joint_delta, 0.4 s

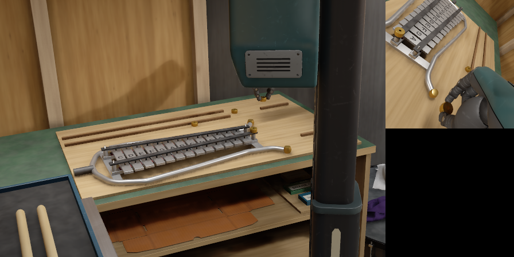R joints -42 42 70 61 91 -92 -99, 89 -652 100, 2 0 -100, 87 49 1, 6, tips 15 33 124, 16 64 125, 6 45 63, -10 41 56, -22 42 51. Torso joints 829. Base. Camera -10 1125 692, 18 -91 -37, -98 -17 -5

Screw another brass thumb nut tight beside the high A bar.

R480486419634514411379494t501513496i502486496m500500501r500501499l500500500 B500500500
